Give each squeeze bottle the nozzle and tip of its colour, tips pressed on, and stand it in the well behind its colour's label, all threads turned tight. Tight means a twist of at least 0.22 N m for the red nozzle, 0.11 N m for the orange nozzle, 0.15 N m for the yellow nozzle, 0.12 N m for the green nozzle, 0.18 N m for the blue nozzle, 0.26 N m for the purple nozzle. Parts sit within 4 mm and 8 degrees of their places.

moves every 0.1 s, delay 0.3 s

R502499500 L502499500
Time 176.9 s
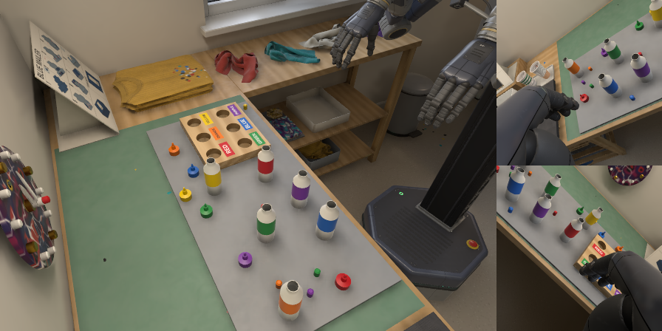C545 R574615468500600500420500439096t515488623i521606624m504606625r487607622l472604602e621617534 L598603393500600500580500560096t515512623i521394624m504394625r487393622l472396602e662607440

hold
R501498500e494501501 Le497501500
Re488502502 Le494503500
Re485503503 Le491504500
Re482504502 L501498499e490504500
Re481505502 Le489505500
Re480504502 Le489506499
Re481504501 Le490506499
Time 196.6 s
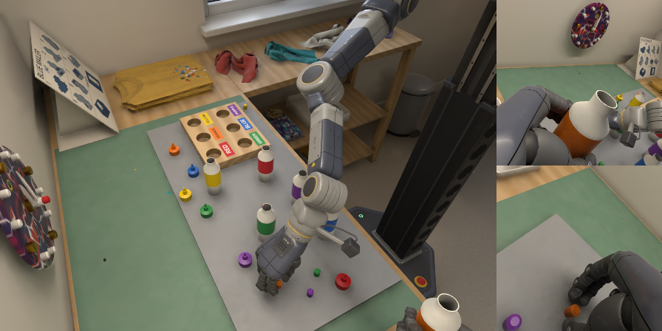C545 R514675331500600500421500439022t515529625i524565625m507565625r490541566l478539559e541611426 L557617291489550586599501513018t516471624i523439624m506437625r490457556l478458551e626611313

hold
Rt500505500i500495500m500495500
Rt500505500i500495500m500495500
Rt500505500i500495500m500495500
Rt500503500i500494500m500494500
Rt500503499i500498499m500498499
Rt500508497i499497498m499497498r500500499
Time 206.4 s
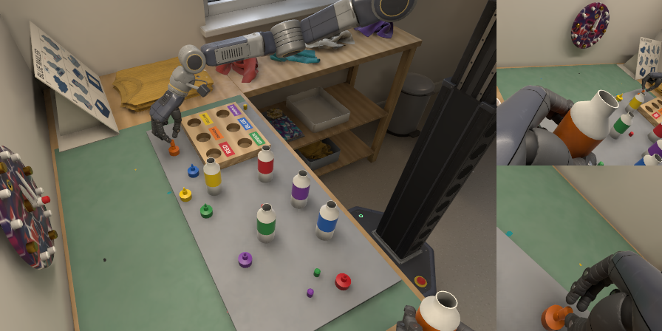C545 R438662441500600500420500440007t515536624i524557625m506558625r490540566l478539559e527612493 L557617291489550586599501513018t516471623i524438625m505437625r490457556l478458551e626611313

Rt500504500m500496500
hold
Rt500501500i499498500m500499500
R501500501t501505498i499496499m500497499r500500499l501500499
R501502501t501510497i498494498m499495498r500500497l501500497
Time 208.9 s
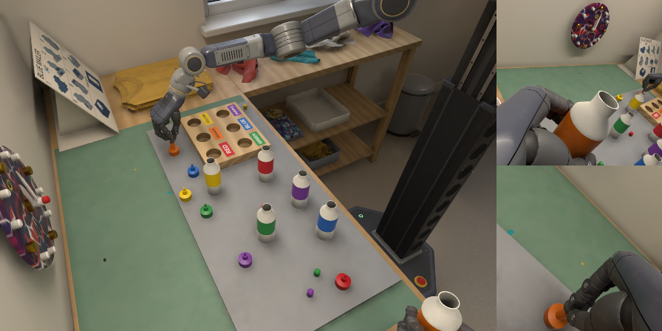C545 R438664441500600500420500440000t514541624i523548625m506549625r490543556l478542551e527613492 L557617291489550586599501513018t515471624i524439624m505437625r490457556l478458551e627611313

Rt502507498i500499499m500498499r500501499l500501499
Rt501503499i500501500m501500500r500500501l501500501
Rt501503499i501502500m500501500r500499503l501499502
Rm499500500r500498504l501498504
Rm499499499r500499504
Rr500499502
hold
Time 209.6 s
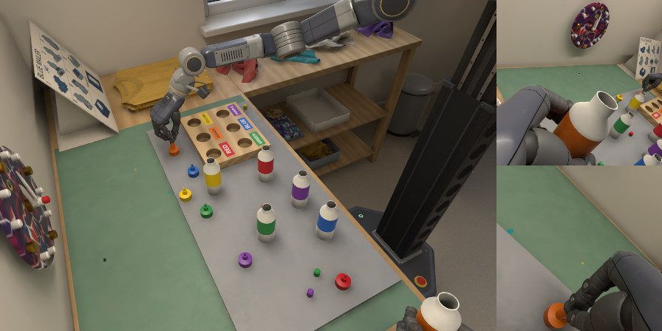C545 R438664441500600500420500440000t514540624i523548625m506550625r490543557l479541552e527613492 L557617291489550586599501513018t515471624i523440624m505437625r490457556l478458551e626611313

Rt500498500i502508502m501504501r500499501l500500501
Rt500486500i503520503m501516501r500499503l500499502
Rt500478500i502524502m501523501r500499505l501498503
Rt500480500i500523499m500520500l501499503
hold
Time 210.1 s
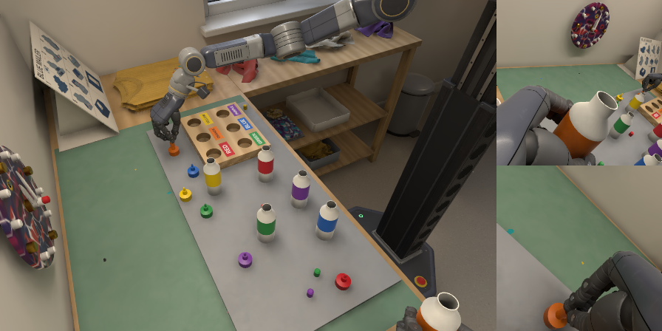C545 R438664441500600500420500440000t514540624i524550626m506552625r490541561l478540555e527613492 L557617291489550586599501513018t515471624i523440624m505437625r490457556l478458551e626611313

hold
Rt501500500i499502499l500501501 Lt502486497i499506499
Ri499500500
hold
R501500501
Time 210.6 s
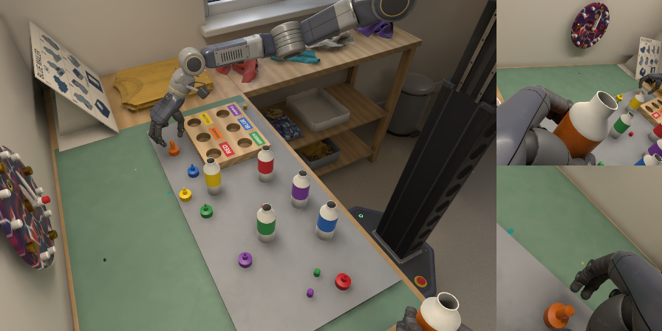C545 R438664441500600500420500440043t514518624i524576625m506575625r490540566l479539559e527613492 L557617291489550586599501513018t515471624i523440624m505437625r490457556l478458551e626611313

R501507500
R501515500
R501520500
R500520500
R500516500e498500494
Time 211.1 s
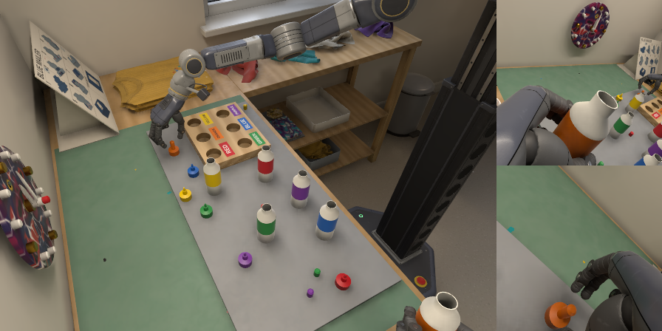C545 R438667441500600500420500440042t515519624i523575626m506575625r490540566l479539560e528613491 L557617291489550586599501513019t515471624i523438625m505437625r490457556l478458551e626611313

R501512501
R501506501
hold
hold
hold
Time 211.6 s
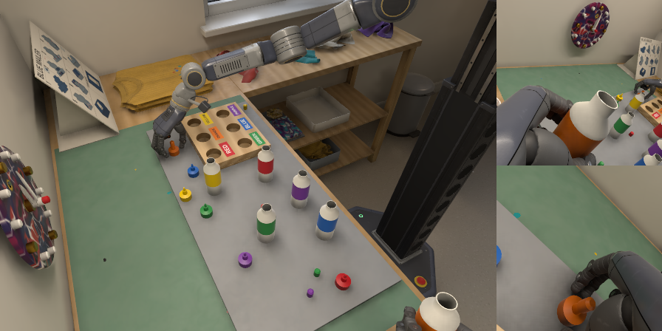C545 R437676440500600500420500440042t515519624i523575626m506575625r490540566l479539560e528615488 L557617291489550586599501513019t515471624i523438625m505437625r490457556l478458551e626611313

hold
hold
R502499500
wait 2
R501499501
hold
Rt500505500i500495500m500495500
hold
Rt500505500i500494500m500495500
Rt500504500i500494500m500495500 Lt501486496i499508497
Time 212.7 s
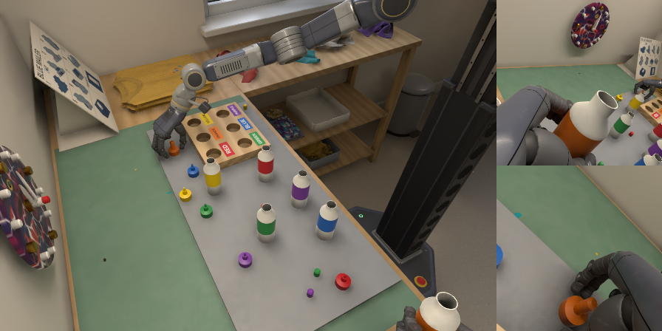C545 R437676440500600500420500440041t515519624i523575626m506575625r490540566l479539560e528615488 L557617291489550586599501513019t515471624i523438625m505437625r490457556l478458551e626611313

Rt500504500i500494500m500495500
Rt500499500i500497500m500495500
Rt500506499i500497499m500498499
Rt502520495i499492498m500493497r500501498l500500498
Rt503532489i498486496m499488495r500500497
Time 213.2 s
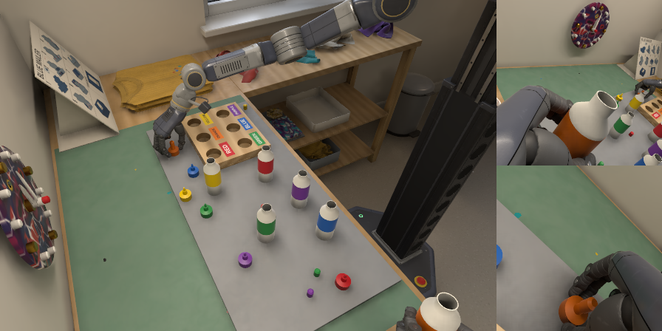C545 R437676440500600500420500440028t515524625i524567626m506568626r490540566l479539560e528615488 L557617291489550586599501513018t515471624i523439624m505437625r490457556l478458551e626611313

Rt504534487i498484495m499485494r500500497l501500497
R505493499500497500500t504533487i498482494m499483493r500500497 L499500507500501500500
R512479496500492500500m500483493r500500497l501501498 L495502519501502500500e501510506
R521468493500485500500i497481493r500500497l500500498 L491504532501503500500e501518511
R532463489500478500500r500500497l500500498 L489505540501505500500e499521515
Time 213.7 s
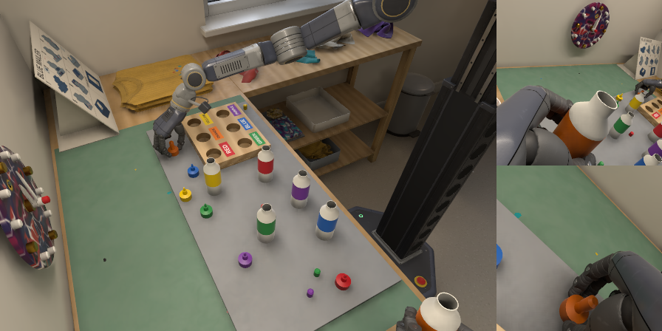C545 R438676440500600500420500439024t515528624i524566626m505567625r490540563l479539557e528615488 L557617291489550586599501512018t515471624i523440624m505437625r490457556l478458551e626611313

R539462486500474500500 L487506545502505501500
R541462485500472500500i496482494r500501497l500501498 L486506546502505501500
R541462485499471499500 L486507545502506500500
R541463485499471499500 L486507545502506500500
R541462484500471500500r499501499l500501498e492486502 L487506545502505500500
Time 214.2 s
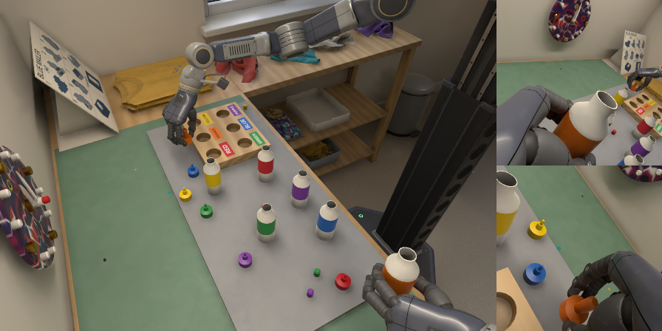C545 R453658434499600501448500415024t515527624i525565625m506566625r490540559l479540554e530615496 L551620311495548588600501505018t515471624i523440624m505437625r490457556l478458551e627621320

R541462484500471499500e490484499 L487506545502505500500
R542462484500471499500e488484495 L487507545502505501500
R542463484500470499500r500502499e488484492 L486507545502505501500
R542463484500470499500e487483488 L487506545501505500500
R542463483500471499500e486482485 L487506545501505500500
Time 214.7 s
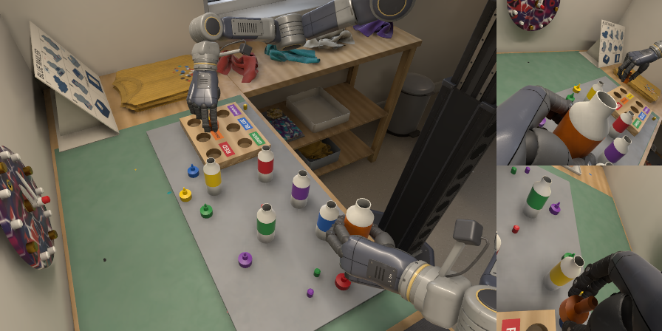C545 R475637426500600500500500400024t515527624i524566626m506566625r490542557l478542551e529610499 L543623336505545589600501494018t515471624i523440624m505437625r490457556l478458551e623631330

R542463483500471499500e486482482 L487507545502505500500
R543464483499470499500e486481479 L487507545502505500500
R543466483500470500500e486473482 L487506545502505500500
R543468483500470500500e485461484 L487507545502505500500
R538477485500473499500e489463488 L487507545502505500500
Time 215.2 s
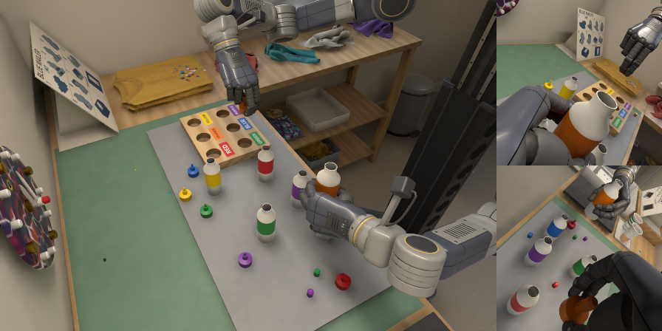C545 R498617417500600500553500415024t515527624i524566626m506566625r490543556l478542551e522601493 L535627361514542589599501484018t515471624i523440624m505437625r490457556l478458551e620636338

R528494490500481499500e494479490 L487507545502505500500
R517504494500489499500e498495493 L486506545501505500500
R507504498 L486506545501505500500
L486506545502505500500
L487506545502505500500e481495507
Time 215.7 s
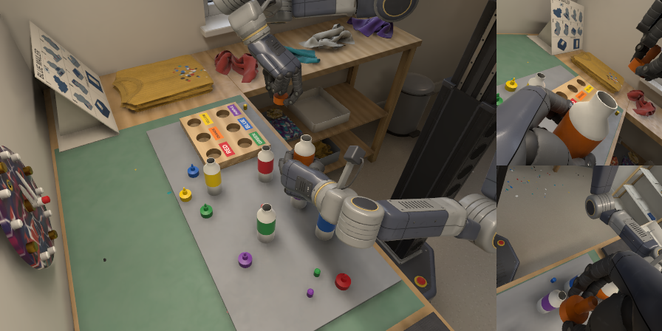C545 R517607410499600501586501448024t515527624i524566626m506566625r490543556l478542551e516585486 L528631386524539589596502473018t515471624i523440624m505437625r490457556l478458551e614638344

L489506540501504500500
L491505532501503500500
L495502521
L498500509500500500500
L501499501500500500500t500486497i500506499m501509496
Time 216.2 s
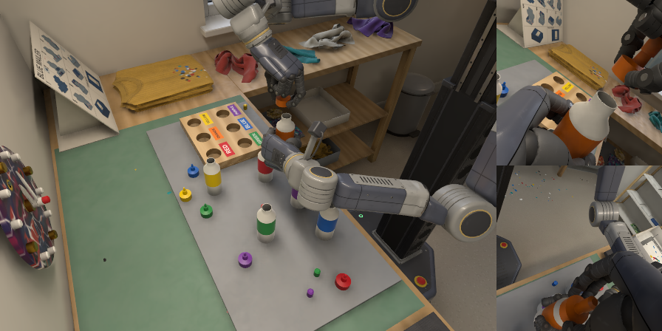C545 R517608410500600500586500450024t515527624i524566626m506566625r490543556l478542551e516586485 L520635410533537587593502464018t515471624i523440624m505437625r490457556l478458551e604636349

hold
hold
hold
R502504499 L502500499499500499500
R503508498500499499500 L502500499499500498500
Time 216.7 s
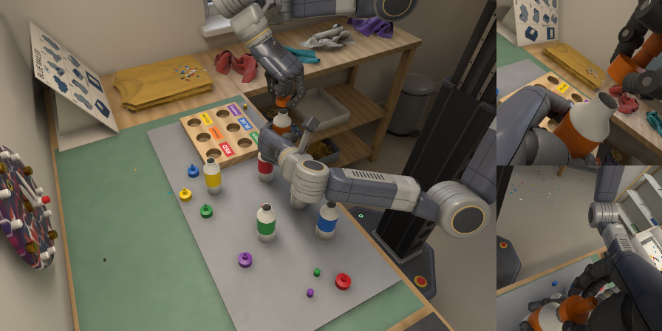C545 R517608409500600500586500450024t515527624i524566626m506566625r490543556l478542551e516586485 L519635414534536587593502463018t514471624i524439625m507437625r490457556l478458551e602635351

R503510499501495499500 L502499499499503499500
R502510500501491500500e498496493 L502499500500506500500
R501508499500484500500e496483491 L501500500500510500500
R501505499500477500500e495476485 L501499500500514500500t502486496
R502504500500473501500e495472480 L501499499500517500500
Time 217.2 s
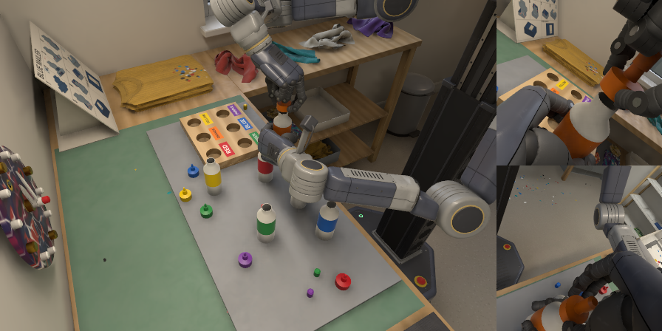C545 R518612409501600501589499454024t515527624i524566626m506566625r490543556l478542551e516587484 L520635413537537585592500460018t514471624i524439625m507437625r490457556l478458551e601634350

R502503499500471500500e497471478 L501499499500518500500
R501502499500472500500e499471477 L502499500500518500500
R502503500500475500500e500477478 L502499500500516500500
R502504500500481500500 L502499500500511500500
R502503500499490500500 L501499500500506501500
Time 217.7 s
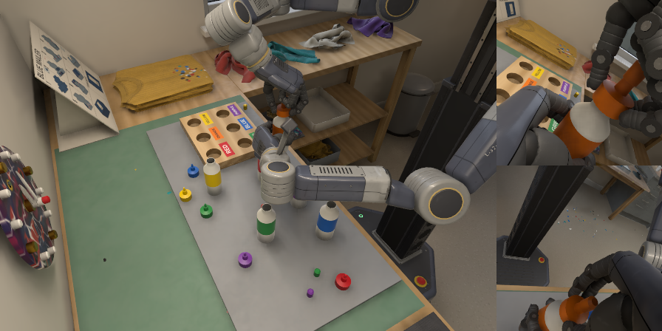C545 R518615409501600502600499500024t515527624i524566626m506566625r490543556l478542551e514575476 L520636412560536571576500435018t515471624i524439625m507437625r490457556l478458551e587624351

R502502500500507500500e500501504 L501499500499496500500
R502501501500524500500 L501498501499485500500t503486496m499508496
R502501501500538500500e502504535 L502499500500476500500
R502501501500547500500e505501544 L502498500500471500500
R502500501500551500500 L501498501500469500500
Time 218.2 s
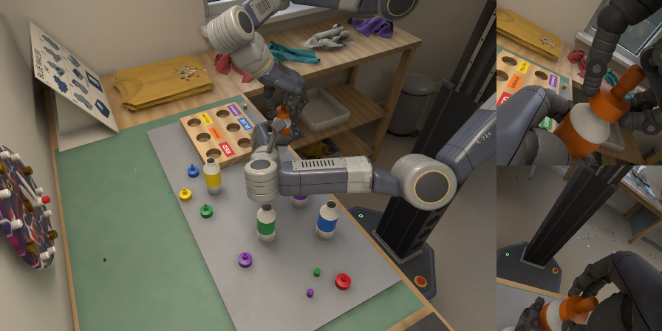C545 R518616409500600502599499512024t515527624i524566625m506566625r490543556l478542551e514569471 L520636412566537566571499430018t514471624i524440625m507437625r490457556l478458551e580617354

R502500501500552500500e513497549 L501498501500469500500
R501500501499552500500 L501498501500469500500
R501500501499551500500e519485541 L501498501500469501500
R502500500500549500500 L501497501500470501500
R502500500500546500500e516489526 L501498501500472500500
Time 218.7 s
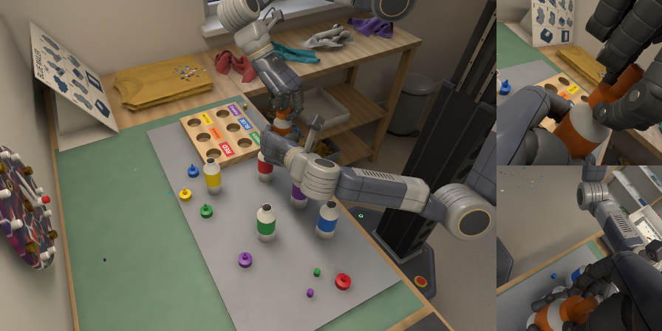C545 R518617409501600501564500423024t514527624i524565625m506566625r490543556l478542551e520567500 L518636414515537592599499484018t515471623i524440625m507437625r490457556l478458551e611641353

R502500500499543500500e511504520 L500498499500474500500
R502501500499540500500e507505513 L500498499500476500500
R501501500500538500500e502502504 L500499500500477500500t504486497i498507498
R501500499500536500500e497503497 L500499499500477500500
R502500499500535501500e491512490 L500498499499478500500
